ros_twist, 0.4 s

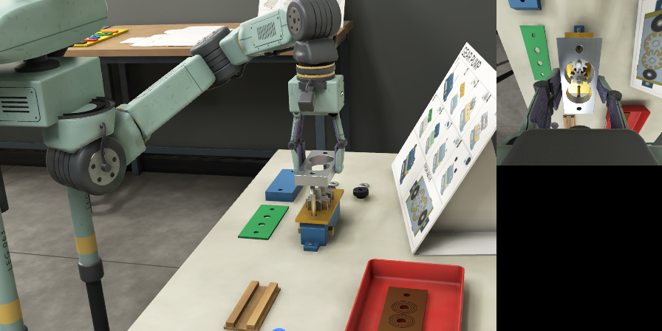R 650 59 990, 0 0 -100, 100 0 0, 56. Base. Camera 920 -1076 1406, -31 89 -34, 95 31 -7

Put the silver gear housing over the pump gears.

twist: {linear: {x: 0.000, y: -0.001, z: -0.022}, angular: {x: 0.00, y: 0.00, z: 0.00}}
gripper: {position: 0.046}
cmd_vel: {linear: {x: 0.000, y: 0.000}, angular: {z: 0.000}}
